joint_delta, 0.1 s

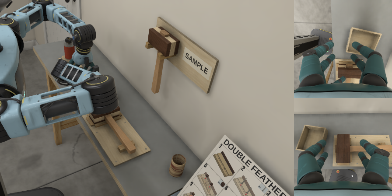R joints 101 3 -108 118 -131 79 19, 401 96 152, 64 20 -74, 28 -96 -1, 79, tips 19 -48 131, 19 48 131, -19 49 131, -19 -49 131. L joints 86 65 -86 132 -91 104 84, 342 249 161, -8 19 -98, 96 29 -2, 42, tips 19 29 131, 19 -29 131, -19 -29 131, -19 29 131. Torso joints 738. Base. Camera 225 -864 954, 29 72 -63, 95 -29 11

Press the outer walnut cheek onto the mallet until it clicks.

R528507546567545557523501t500500500i500500500m500500500r500501500 L500500500500499500500500i500500500m500500500r500500500 B500500500
